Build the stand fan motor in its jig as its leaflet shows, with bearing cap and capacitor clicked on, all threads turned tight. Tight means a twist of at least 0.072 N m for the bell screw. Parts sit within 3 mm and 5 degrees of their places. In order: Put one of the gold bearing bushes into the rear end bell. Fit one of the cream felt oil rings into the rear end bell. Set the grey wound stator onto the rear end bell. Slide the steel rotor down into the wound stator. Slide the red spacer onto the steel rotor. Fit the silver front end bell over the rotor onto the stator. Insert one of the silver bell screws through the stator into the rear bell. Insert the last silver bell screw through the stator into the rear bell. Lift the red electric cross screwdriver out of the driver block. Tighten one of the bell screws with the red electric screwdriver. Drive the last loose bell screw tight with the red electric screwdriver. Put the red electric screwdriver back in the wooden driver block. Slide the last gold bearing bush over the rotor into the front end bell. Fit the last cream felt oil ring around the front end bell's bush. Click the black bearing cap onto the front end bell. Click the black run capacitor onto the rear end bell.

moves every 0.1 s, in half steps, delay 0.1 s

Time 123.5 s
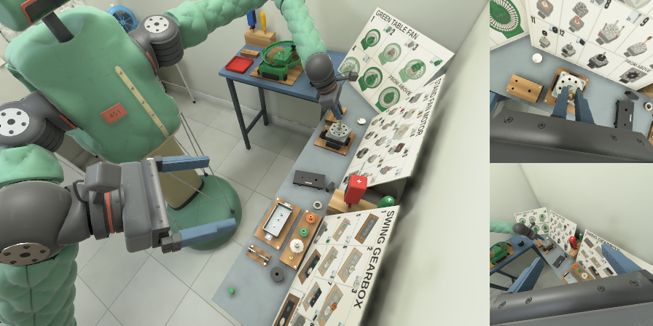C554 R472578293581548534538500408110e352646241 L557672410539590483461500408014e508599541

L508498497
L508498497
L505498496
L502498496
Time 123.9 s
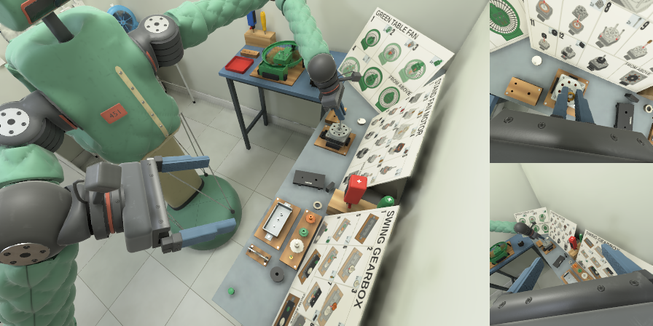C554 R472578293581548534538500408110e352646241 L559673409539590483461500408014e509600540

L499500498
L497500500
L497500500
L497500500
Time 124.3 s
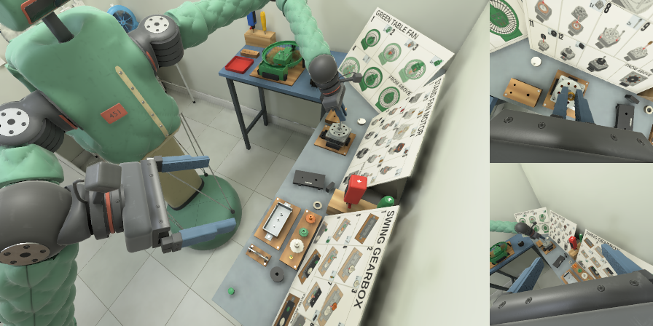C554 R472578293581548534538500408110e352646241 L559673409539590483461500408014e509600539

L498500501
L498500501
L497502500
L497506500
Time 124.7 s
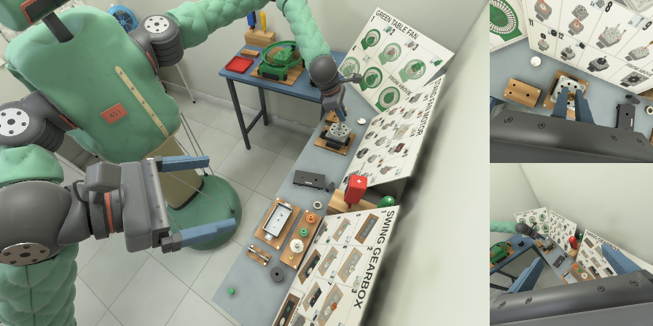C554 R472578293581548534538500408110e352646241 L560674409539590483461500408014e510600539

L497506500
L497506500
L497506500
L497506500
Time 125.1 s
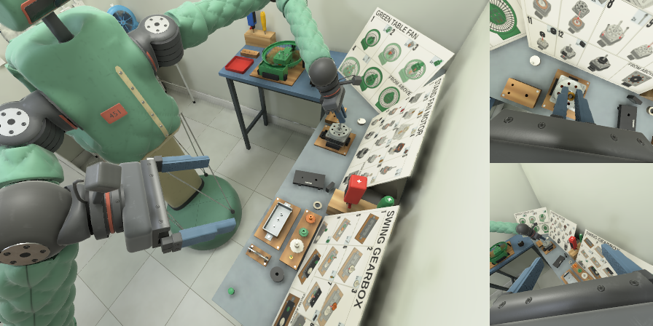C554 R472578293581548534538500408110e352646241 L560676409539590483461500408014e510601539

L497506500
L497506500e510500490
L496506501
L497504500
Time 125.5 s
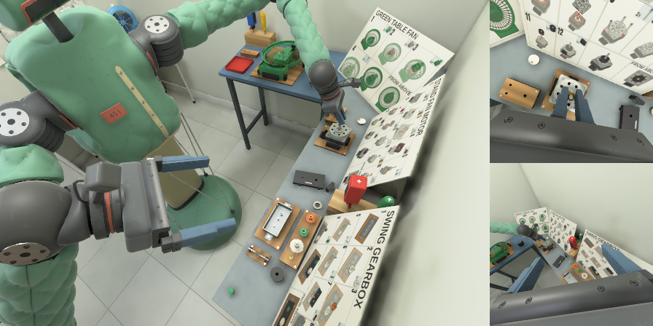C554 R472578293581548534538500408110e352646241 L560678409539590483460500408014e510600538

L497506500
L497504500
L496506501
L497506500
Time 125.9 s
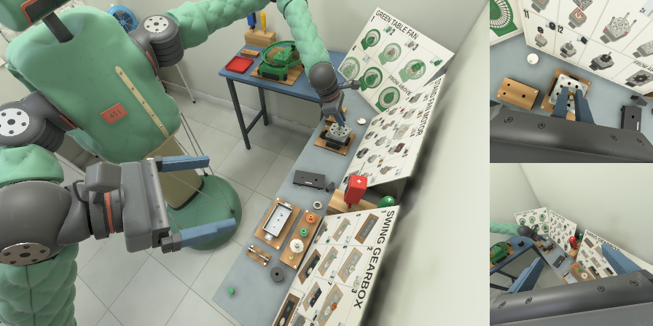C554 R472578293581548534538500408110e352646241 L560680408539590483461500408014e511601538

L497506500
L497504500
L497504500
L498506501
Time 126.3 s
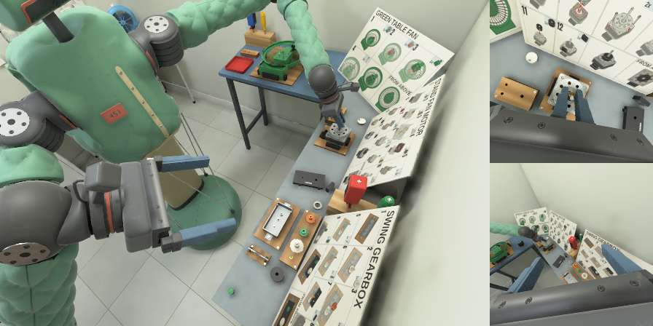C554 R472578293581548534538500408110e352646241 L559682408539590483461500408014e511601538

L497506502
L496504501
L497504500
L497506500
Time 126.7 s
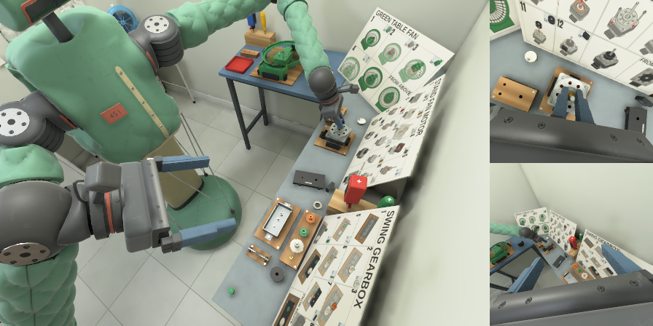C554 R472578293581548534538500408110e352646241 L559684409539590483461500408014e511602537

L497506500
L497504500
L497504500
L497502500
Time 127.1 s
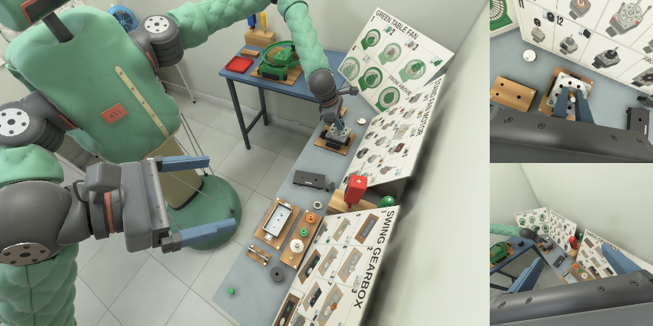C554 R472578293581548534538500408110e352646241 L559686409539590483461500408014e511602537

L497500500
L497500500
L498500501
L498500501
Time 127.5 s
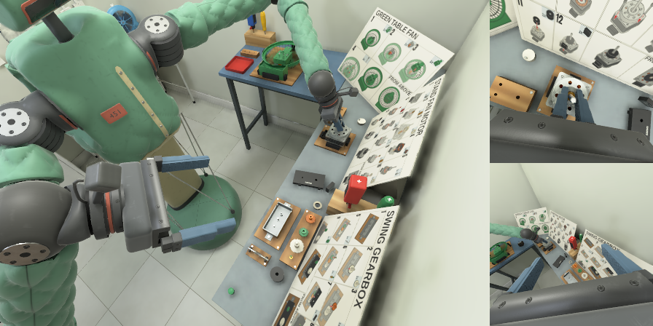C554 R472578293581548534538500408110e352646241 L559687408539590483461500408014e511602537

hold
hold
L497498500500500500510
hold
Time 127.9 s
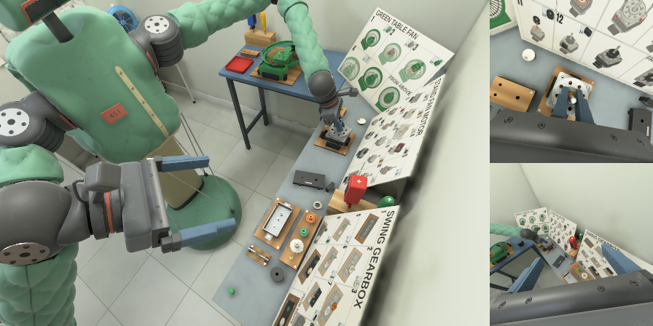C554 R472578293581548534538500408110e352646241 L560688409539590483461500408014e511602537

hold
hold
L492486503
L485470506
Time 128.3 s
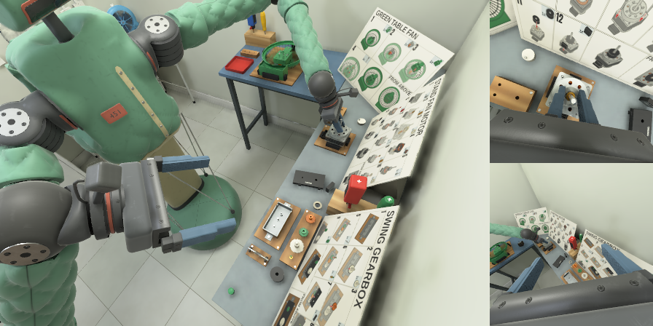C554 R472578293581548534538500408110e352646241 L560688409539590483461500408024e511602537

L470452510
L452434513
L442440493499502498500
L443466453496504495500
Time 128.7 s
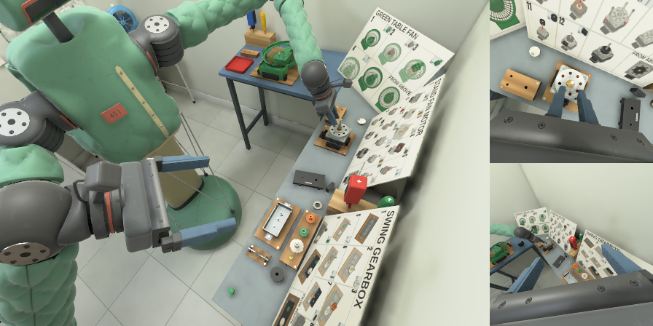C554 R472578293581548534538500408110e352646241 L552677411540590483461500408024e508600541

L452498418496506495517
L465518404498506494500e562530412
L471526402498506494500
L469526401497506492500
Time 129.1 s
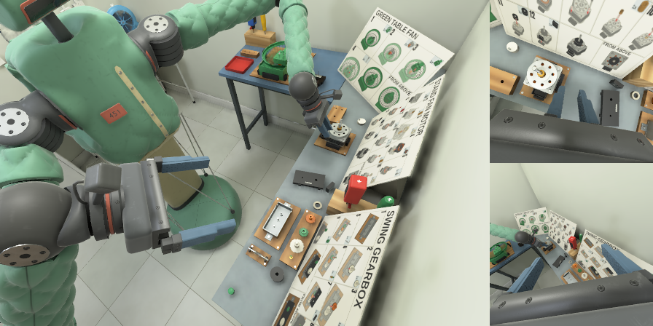C554 R472578293581548534538500408110e352646241 L543678393543588479457500410037e516603531

L466526403495506494500
L466524403495506494500e547538398
L469524404497506492500
L469526404497506492500
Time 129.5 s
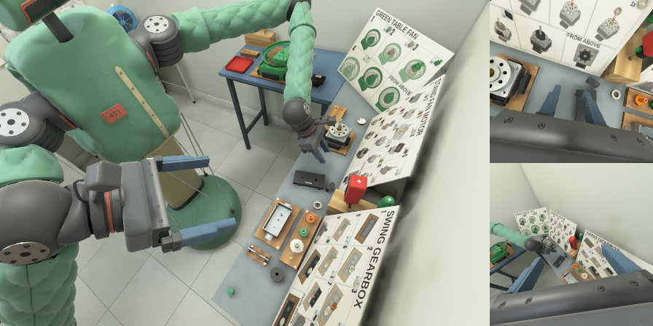C554 R472578293581548534538500408110e352646241 L537684374545586475453499412041e527611510

L469526404495506494500
L469526404495506494500e525540395
L472524414497506492500e519534401
L476518426498504494500e514528415
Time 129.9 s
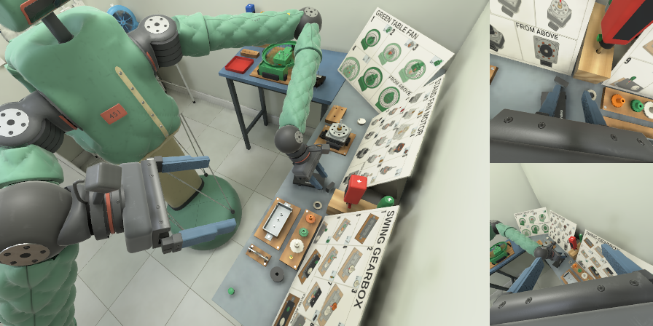C554 R472578293581548534538500408110e352646241 L531690352548583471449499414041e533620488

L481512444498502497500
L484506462498502497500
L489504478
L493502488499502498500
